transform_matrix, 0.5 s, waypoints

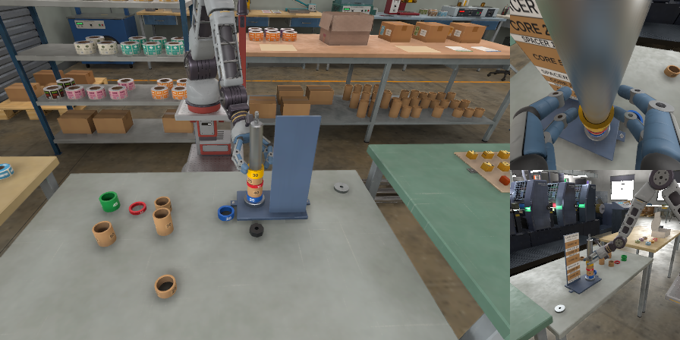R 904 222 884, 76 28 -59, 34 -94 0, 67, tips 18 -42 146, 18 41 147, -18 35 146, -18 -35 146. Base. Camera 1618 167 1368, -82 6 -57, 5 100 2
matrix: 0.550 0.343 0.761 0.904 0.199 -0.939 0.279 0.222 0.811 -0.002 -0.585 0.884; gripper: 0.067; thumb: 0.018 -0.042 0.146; index: 0.018 0.041 0.147; middle: -0.018 0.035 0.146; ring: -0.018 -0.035 0.146
base: 0.000 0.000 0.000

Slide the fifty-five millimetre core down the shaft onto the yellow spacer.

matrix: 0.551 0.339 0.762 0.880 0.196 -0.941 0.276 0.210 0.811 -0.003 -0.585 0.889; gripper: 0.070; index: 0.018 0.042 0.147; middle: -0.018 0.041 0.146; ring: -0.018 -0.042 0.146
